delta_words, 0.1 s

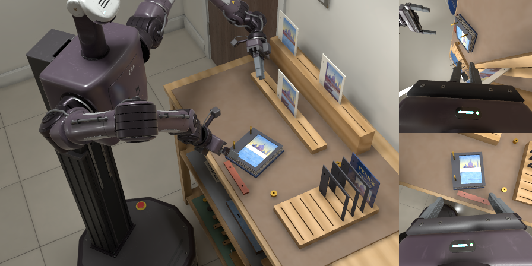R -11 1345 1138, 44 83 35, 72 -9 -68, 110. L 140 1337 1469, 3 45 -89, 40 81 43, 18. Base. Camera 1498, -4 74 67, 100 6 0

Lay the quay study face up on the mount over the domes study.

R right 0 L right 12 up 26 away 41 tipaway 4 cw 3 tipright 7 B500500500
